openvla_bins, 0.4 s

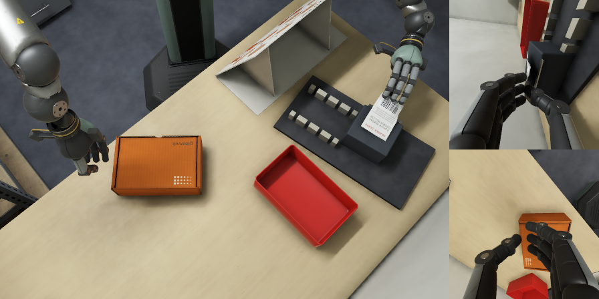R -311 30 881, 7 51 86, -1 -86 51, 8, tips 0 -13 145, 23 11 147, 0 12 147, -23 12 147. L 463 -146 1010, -37 92 -15, 8 19 98, 0, tips 0 9 144, 23 -5 145, 0 -5 147, -23 -2 146. Base. Camera 1838, -1 -35 -94

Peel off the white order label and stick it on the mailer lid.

128 128 128 128 128 128 16 128 128 128 128 128 128 128 128 128 128 128 128 132 108 105 128 128 128 0 128 128 128 128 129 127 128 129 127 128 129 128 128 128 128
